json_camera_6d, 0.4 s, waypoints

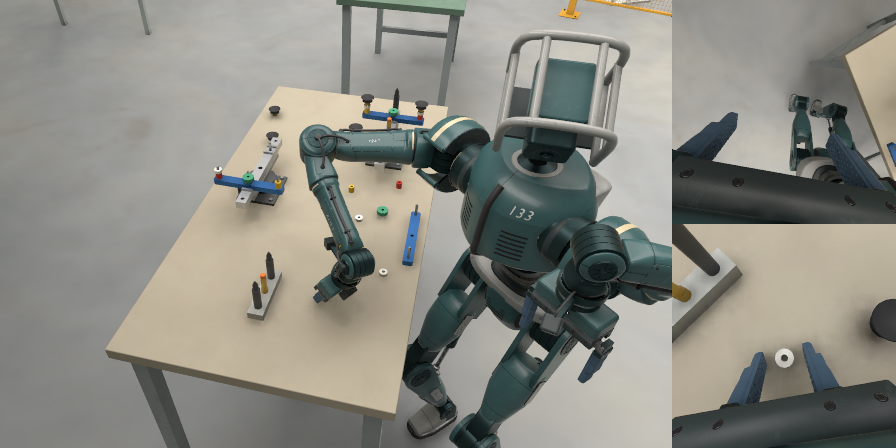R -25 171 1374, -35 40 85, 72 -46 52, 46. L 346 193 865, -1 74 67, -53 -57 63, 110. Base. Camera 1065, 1 -74 -67
{"right": {"position": [-0.025, 0.171, 1.374], "rotation": [-0.597, -0.792, 0.130, 0.722, -0.459, 0.518], "gripper": 0.046}, "left": {"position": [0.346, 0.193, 0.865], "rotation": [-0.846, 0.354, -0.398, -0.533, -0.570, 0.626], "gripper": 0.110}, "base": [0.000, 0.000, 0.000]}

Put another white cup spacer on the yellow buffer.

{"right": {"position": [-0.025, 0.171, 1.374], "rotation": [-0.597, -0.790, 0.139, 0.726, -0.458, 0.513], "gripper": 0.000}, "left": {"position": [0.346, 0.193, 0.865], "rotation": [-0.846, 0.354, -0.398, -0.533, -0.570, 0.626], "gripper": 0.110}, "base": [0.000, 0.000, 0.000]}
